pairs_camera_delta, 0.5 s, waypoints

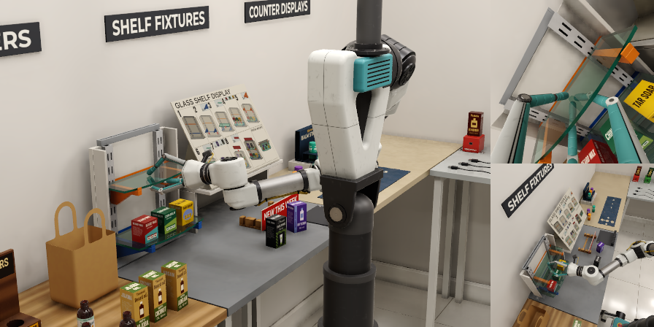R -274 43 2132, -82 7 57, 22 95 20, 11, tips 0 -15 197, 7 7 199, -10 7 198. Base. Camera 837, -1 -96 -27

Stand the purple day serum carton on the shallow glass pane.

position x=+0 y=+0 z=+0 grip=+20 thumb thumb_x=+0 thumb_y=-8 thumb_z=+2 index index_x=+11 index_y=+5 index_z=+1 middle middle_x=-9 middle_y=+4 middle_z=+1 | base forward=+0 left=+0 turn_left=+0.0
